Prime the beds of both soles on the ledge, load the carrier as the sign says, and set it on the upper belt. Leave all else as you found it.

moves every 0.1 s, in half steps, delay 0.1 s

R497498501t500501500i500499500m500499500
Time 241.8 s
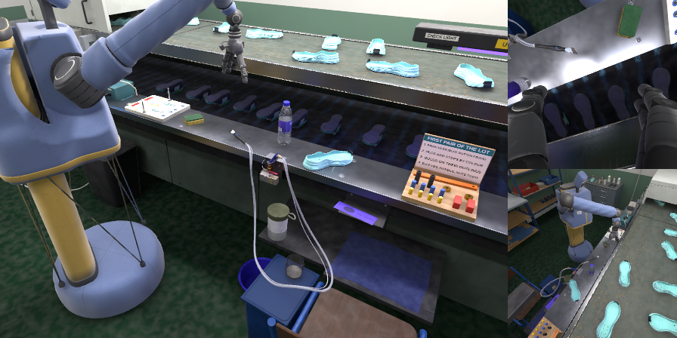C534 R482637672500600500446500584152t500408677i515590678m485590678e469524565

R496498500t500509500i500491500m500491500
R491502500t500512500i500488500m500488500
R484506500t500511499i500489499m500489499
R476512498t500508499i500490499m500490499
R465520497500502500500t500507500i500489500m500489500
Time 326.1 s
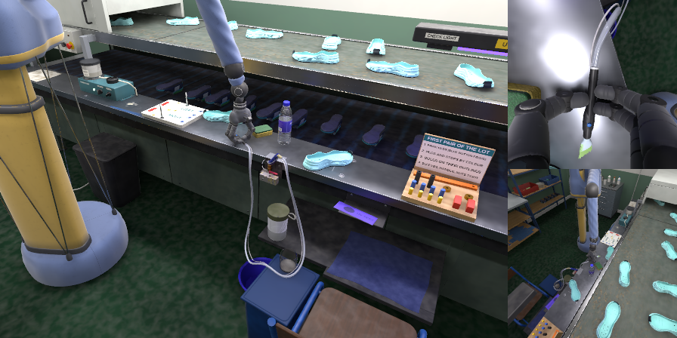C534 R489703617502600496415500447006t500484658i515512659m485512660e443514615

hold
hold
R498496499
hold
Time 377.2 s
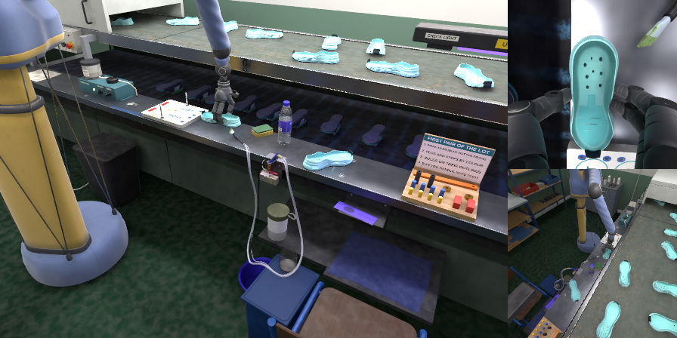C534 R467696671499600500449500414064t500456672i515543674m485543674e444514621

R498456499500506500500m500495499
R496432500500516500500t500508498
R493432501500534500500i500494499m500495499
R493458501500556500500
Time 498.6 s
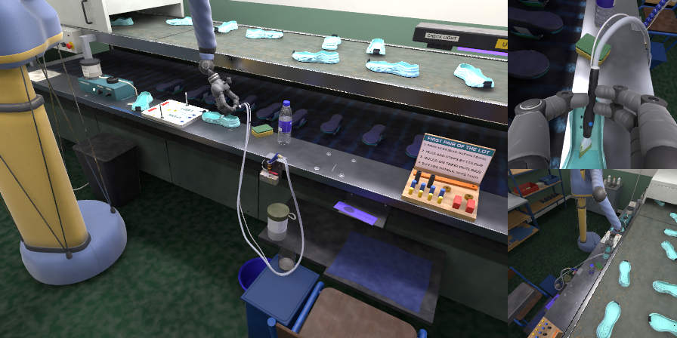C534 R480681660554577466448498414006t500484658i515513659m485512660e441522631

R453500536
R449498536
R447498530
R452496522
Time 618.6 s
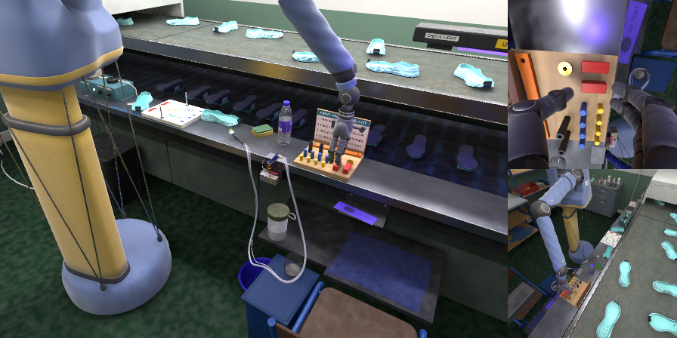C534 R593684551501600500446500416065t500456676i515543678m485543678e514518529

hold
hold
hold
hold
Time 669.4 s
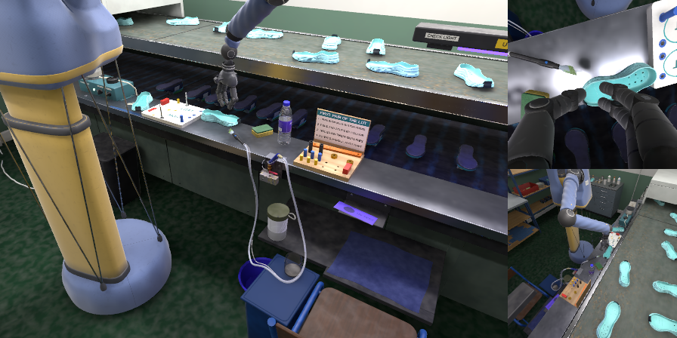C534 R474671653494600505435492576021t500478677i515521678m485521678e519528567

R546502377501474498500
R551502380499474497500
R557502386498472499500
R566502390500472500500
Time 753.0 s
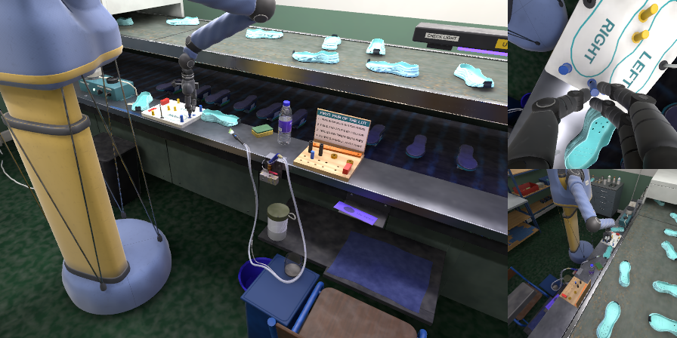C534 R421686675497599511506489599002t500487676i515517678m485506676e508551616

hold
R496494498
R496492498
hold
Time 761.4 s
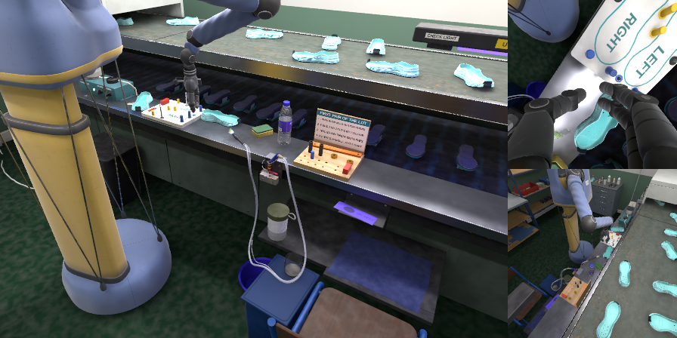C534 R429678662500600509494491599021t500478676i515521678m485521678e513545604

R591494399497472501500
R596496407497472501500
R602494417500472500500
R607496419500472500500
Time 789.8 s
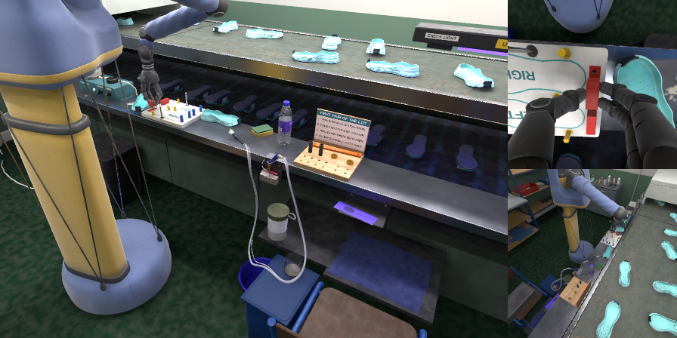C534 R365686706500600500416500554017t500480676i515520678m485520678e459557680

hold
hold
hold
hold
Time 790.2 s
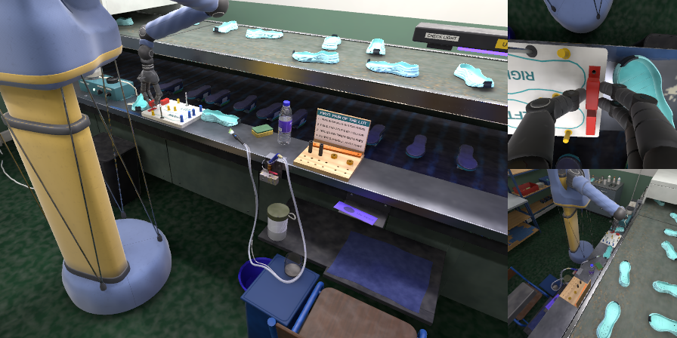C534 R364687706500600500416500554017t500480676i515520678m485520678e459557679

R498498499
R498500499
hold
hold
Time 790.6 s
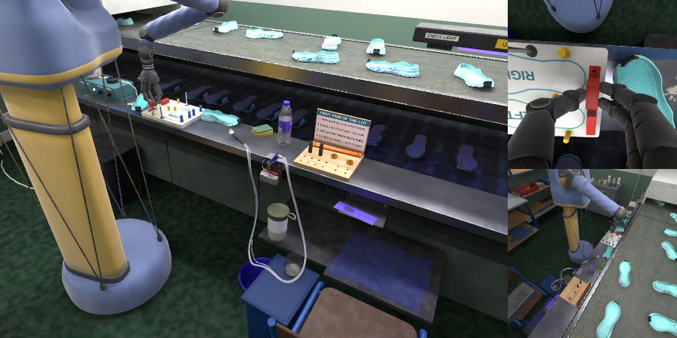C534 R365687706500600500416500555017t500480676i515520678m485520678e459557679

hold
R490500490
R484502482
R485506481
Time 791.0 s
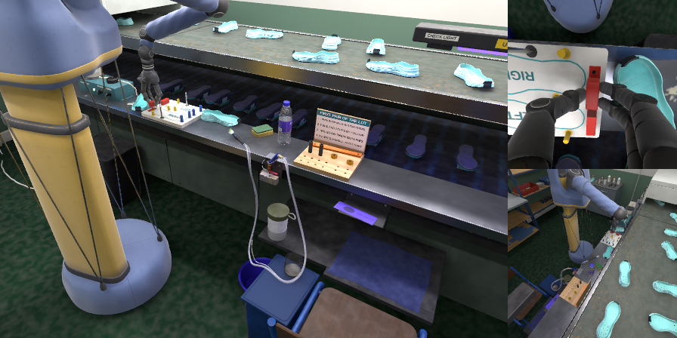C534 R364687705500600500416500555017t500480676i515520678m485520678e459558679

R489508487
hold
R496500498
hold
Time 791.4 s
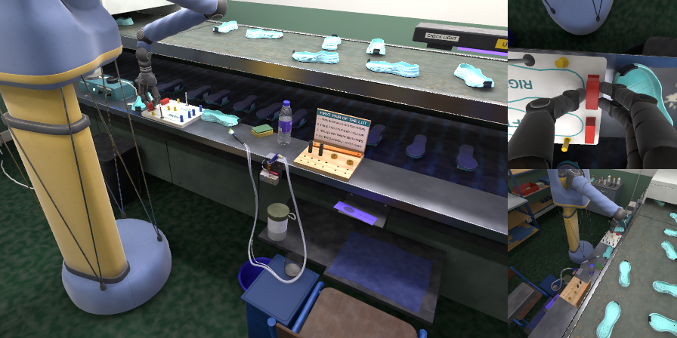C534 R362689703500600500416500555017t500480676i515520678m485520678e457560679

R498498499
hold
hold
hold
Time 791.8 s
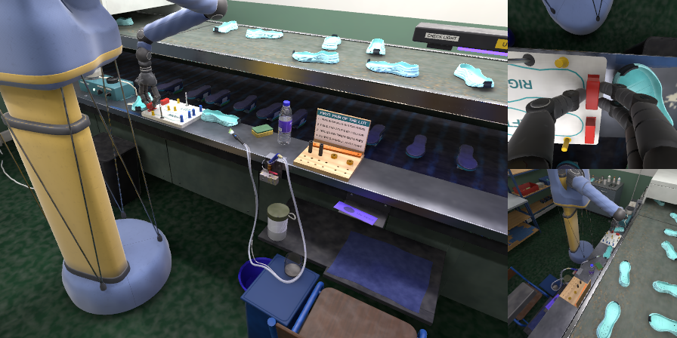C534 R362689703500600500416500554017t500480676i515520678m485520678e457560679

R498498499
hold
R498500499
hold
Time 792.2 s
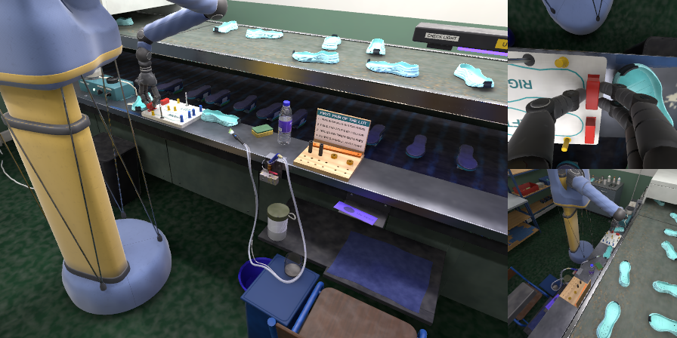C534 R362689703500600500416500554017t500480676i515520678m485520678e457560679

R498502499
R498502499
R498502499
R498502499
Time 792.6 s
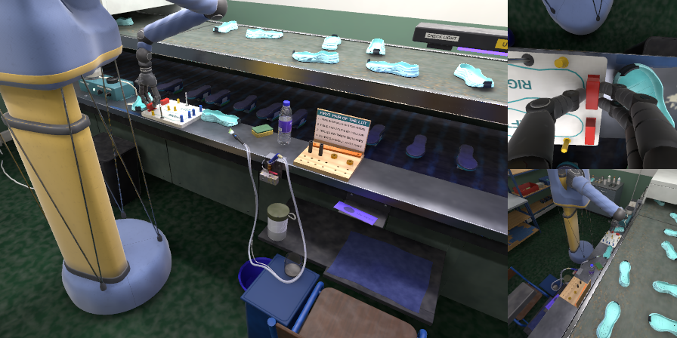C534 R362690703500600500416500554017t500480676i515520678m485520678e457560679

R498504499
R498506499
R496506498
R496506498
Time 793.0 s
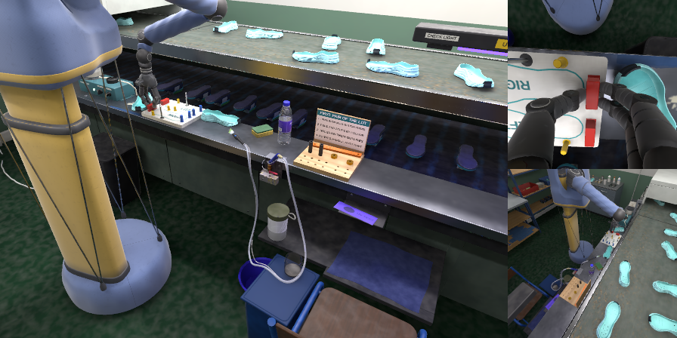C534 R362691703500600500416500554017t500480676i515520678m485520678e457561679

R498508499
R498508499
R498504499
R498496499
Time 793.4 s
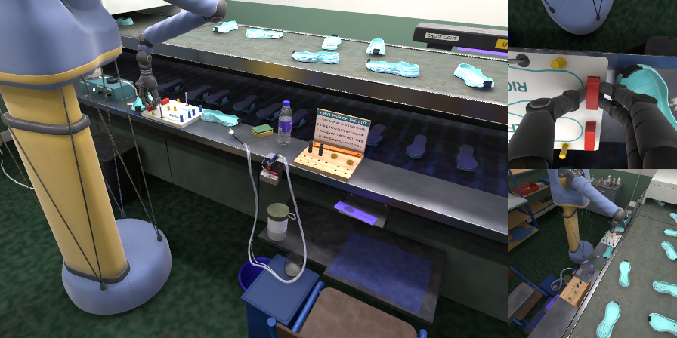C534 R362692703500600500416500555017t500480676i515520678m485520678e457562679

hold
hold
hold
R498498499
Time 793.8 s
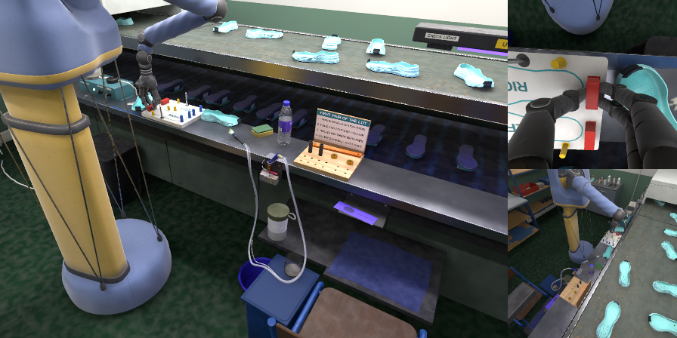C534 R362692703500600500416500554017t500480676i515520678m485520678e457562679

hold
Rt500505498i500496499m500495498
Rt500501500i500499500m500499500
Rt500499500i500501500m500501500
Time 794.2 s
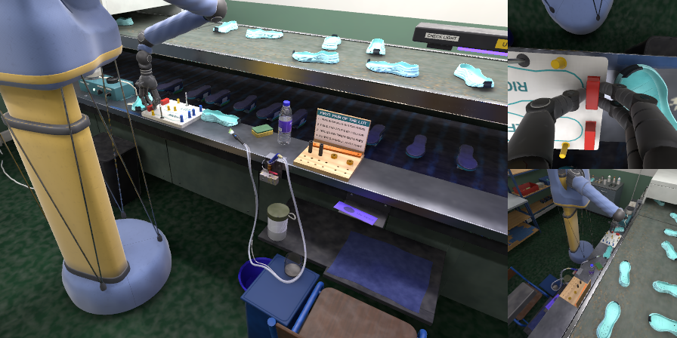C534 R362692703500600500416500554018t500480676i515520678m485520678e457562679

Rt500497500i500503500m500503500
Rt500496500i500504500m500504500
Rt500493500i500506500m500506500
Rt500486500i500513500m500514500
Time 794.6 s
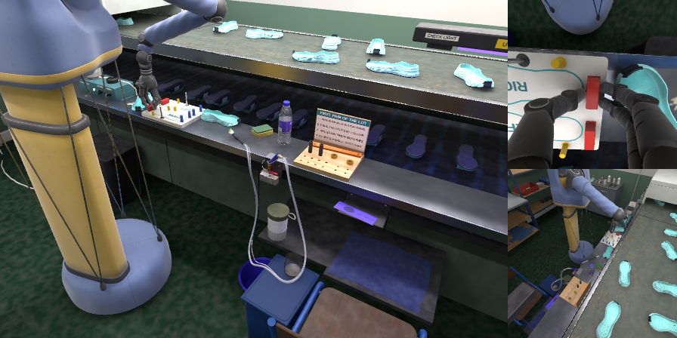C534 R362692703500600500416500554023t500477677i515522678m485523678e457562679

Rt500480500i500520500m500521500
Rt500475500i500525500m500526500
Rt500480500i500520500m500520500
hold
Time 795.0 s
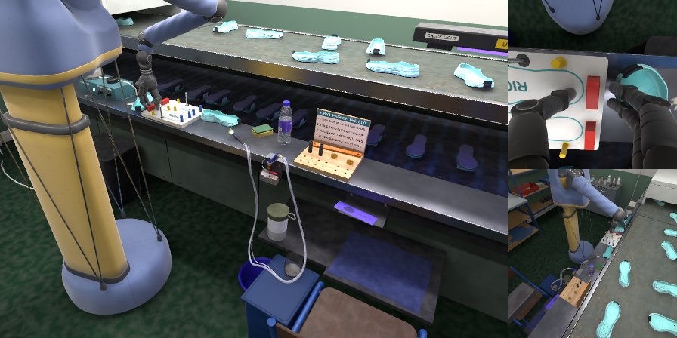C534 R362692703500600500416500554064t500456677i515542679m485543678e457562679

Ri500506500
Ri500504500
hold
R498494499
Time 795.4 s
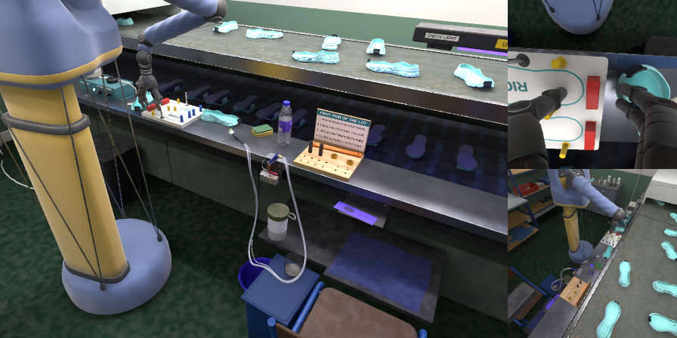C534 R362692703500600500416500554087t500444677i515553678m485554678e457562679

R498484499
R501468498501498498500
R504444497501496498500
R522432494498486499500
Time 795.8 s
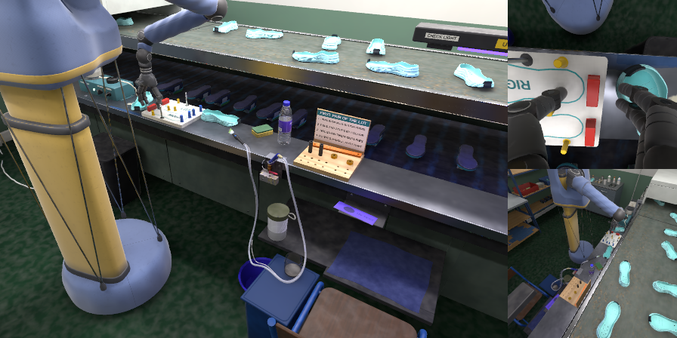C534 R362689703500600500416500554088t500444677i515555678m485554678e457560679

R560434487498466499500e560440478
R592450477500448500500e583434456
R610466473500438500500e594438440
R615478472500434500500
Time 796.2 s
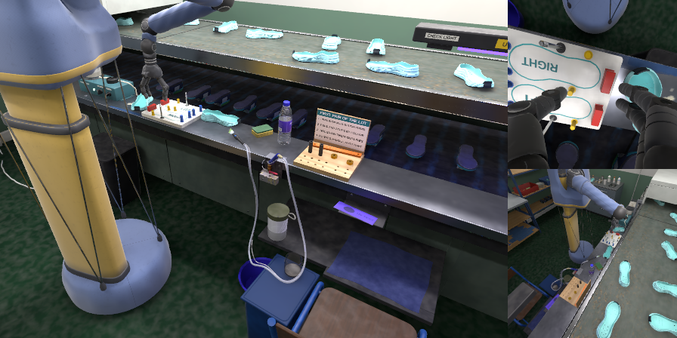C534 R374677700500600501406500534088t500444677i515555678m485555678e469549675

R617488473500432500500
R615494472498430499500e583460418
R615498473499432497500e576460418
R617500473501432498500e569462415
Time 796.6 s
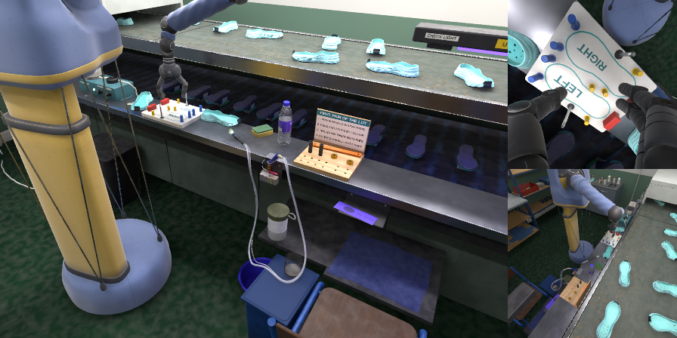C534 R399674694500600501401500485088t500444677i515555678m485555678e487539659

R617502473500432500500e568466407
R615502472500432500500e562470406
R617502473501432498500e557468408
R612502474501434498500e548468415
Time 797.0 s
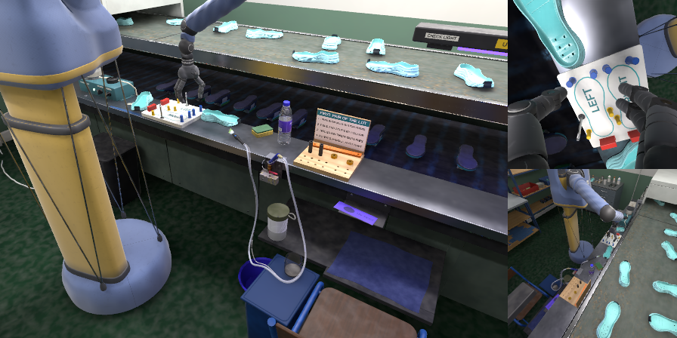C534 R424675688500600500421500439088t500444677i515555678m485555678e501531640

R599504476501440498500e539476423
R581512480500450500500e528494436
R555526487500466500500e519520449
R532534492501482498500e511536463
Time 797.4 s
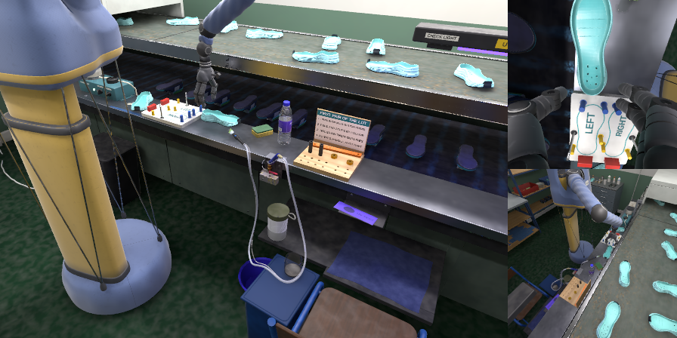C534 R445676683499600500454500411088t500444677i515555678m485555678e510526624

R512530495501492498500e501532485
R501518498e499514497
hold
hold
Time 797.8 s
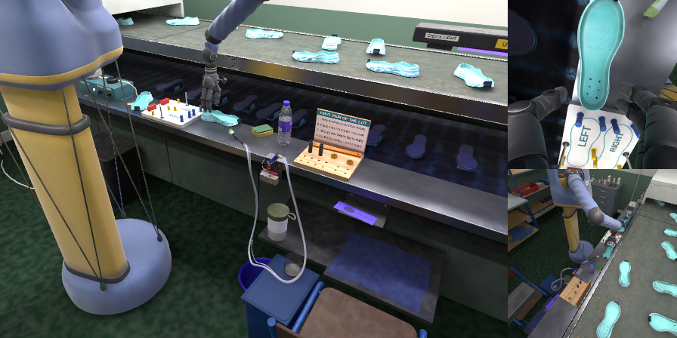C534 R450683682500600500462500408088t500444677i515555678m485555678e510531620

hold
R497510496
R499524497500502500500
R500538496500504500500
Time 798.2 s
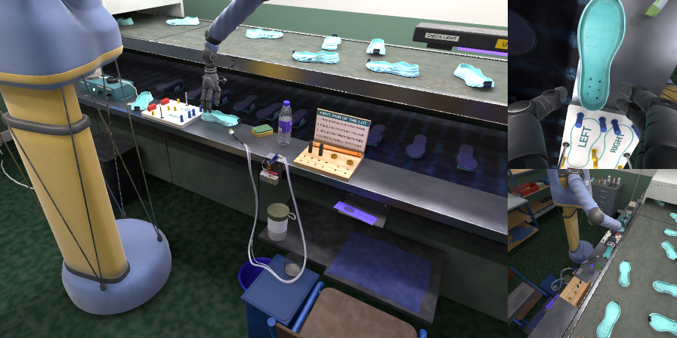C534 R450684682500600500462500408088t500444677i515555678m485555678e510532620

R499542497500506500500
R499536497
R498520499501502498500
hold
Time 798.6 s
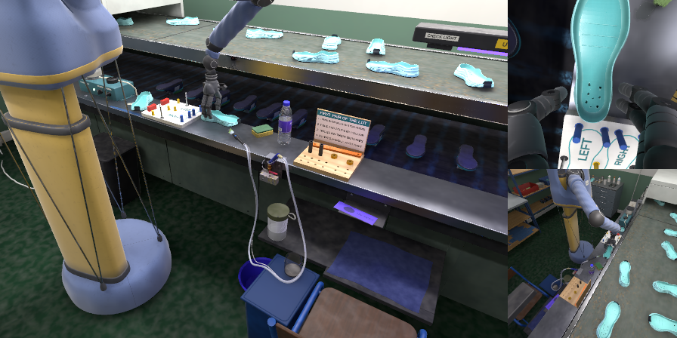C534 R450693681500600500459500409088t500444677i515555678m485555678e509537622

R498500499
hold
hold
R498496499
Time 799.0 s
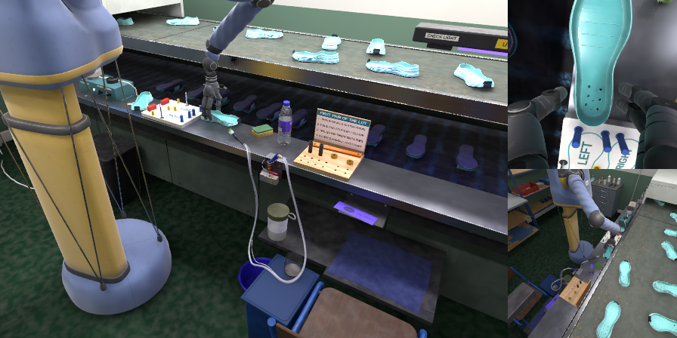C534 R450694681500600500458500409088t500444677i515555678m485555678e509538622

hold
hold
hold
Rt500504500i500496500m500495500
